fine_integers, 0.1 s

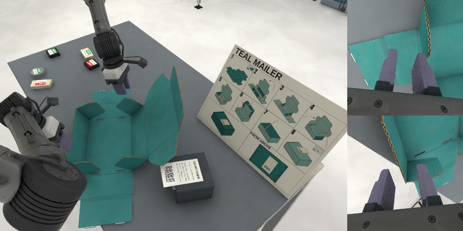R 244 -77 112, 38 0 -93, 93 -5 38, 35. L 416 174 110, 15 -11 -98, -31 -95 6, 25. Base. Camera 535 -574 751, 6 68 -73, 100 -9 0
24415,-7717,11235,20647,19635,4075,3532,41583,17360,10959,30084,-4735,2597,2527,0,0,0

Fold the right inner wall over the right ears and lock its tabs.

26837,-11384,12563,23917,16878,3161,7080,41221,17090,12452,29237,-8307,2452,6076,15,20,-2
